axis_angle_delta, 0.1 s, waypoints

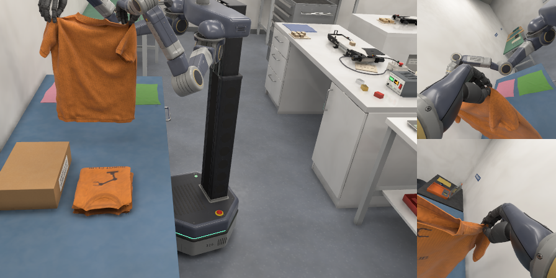R 663 91 1340, 29 41 -87, 49 71 50, 0, tips 14 47 121, 24 57 126, 4 58 126, -13 51 122, -28 52 109. L 397 166 1342, 5 -50 -87, -8 86 -50, 0, tips 15 -48 121, 23 -57 126, 3 -54 124, -12 -50 122, -27 -52 109. Base. Camera 723 1607 1727, -37 -77 -52, -92 39 7

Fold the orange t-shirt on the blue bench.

right position: 0.0 -0.1 0.0; rotation: -0.41 0.90 -0.18 0.8; thumb: 0.5 2.9 -1.8; index: -0.5 -2.3 -1.1; middle: 0.0 -1.3 -0.6; ring: 0.0 0.0 0.0; little: 0.0 0.0 0.0
left position: 0.0 -0.1 0.0; rotation: 0.35 0.52 -0.78 0.6; thumb: 0.5 -3.0 -1.9; index: -0.4 2.3 -1.1; middle: 0.2 0.8 -0.5; ring: 0.0 0.0 0.0; little: 0.0 0.0 0.0
base: 0.0 0.0 0.0
